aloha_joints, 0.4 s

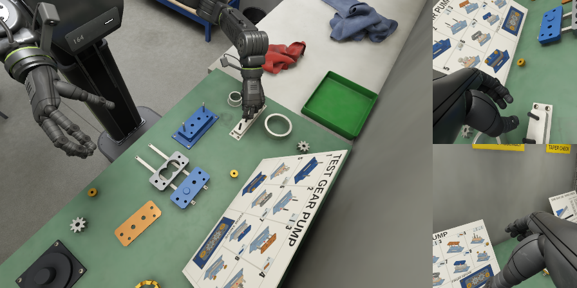R joints -24 123 40 129 51 -66 144, 541 -250 374, 69 33 -65, 57 -79 21, 81, tips 13 -10 103, 18 89 104, 3 90 105, -11 90 102, -24 88 86. L joints 66 28 -57 73 69 -67 -10, 646 110 114, 0 0 -100, -70 71 0, 18, tips 13 -24 104, 20 -55 105, 5 -55 105, -8 -34 56, -17 -33 50. Torso joints 728. Base. Camera 807 -302 690, -25 40 -88, 80 60 4
[1.161, 0.487, -0.990, 1.268, 1.209, -1.163, -0.181, 0.22, 0.013, -0.024, 0.104, 0.020, -0.055, 0.105, 0.005, -0.055, 0.105, -0.008, -0.034, 0.056, -0.017, -0.033, 0.050, -0.425, 2.149, 0.704, 2.247, 0.897, -1.153, 2.509, 1.00, 0.013, -0.010, 0.103, 0.018, 0.089, 0.104, 0.003, 0.090, 0.105, -0.011, 0.090, 0.102, -0.024, 0.088, 0.086, 0.728, 0.000, 0.000, 0.000]

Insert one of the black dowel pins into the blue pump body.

[1.082, 0.470, -1.020, 1.239, 1.175, -1.065, -0.202, 0.22, 0.013, -0.024, 0.104, 0.020, -0.055, 0.105, 0.005, -0.055, 0.105, -0.008, -0.034, 0.055, -0.017, -0.033, 0.050, -0.425, 2.149, 0.704, 2.248, 0.896, -1.153, 2.510, 1.00, 0.013, -0.010, 0.103, 0.018, 0.089, 0.104, 0.003, 0.090, 0.105, -0.011, 0.090, 0.102, -0.024, 0.088, 0.086, 0.728, 0.000, 0.000, 0.000]
